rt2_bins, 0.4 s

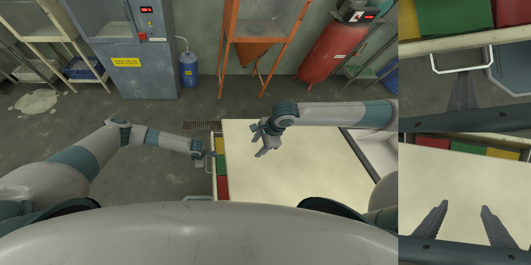R 408 -285 963, 0 0 -100, 100 -1 0, 70. L 401 -28 727, 0 -16 -99, -100 0 0, 0. Base. Head 0 58. Camera 124 -1 1563, 53 0 -85, 0 -100 0

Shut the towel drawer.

0 128 128 128 128 128 128 116 128 88 128 128 128 128 255 128 128 128 128 128
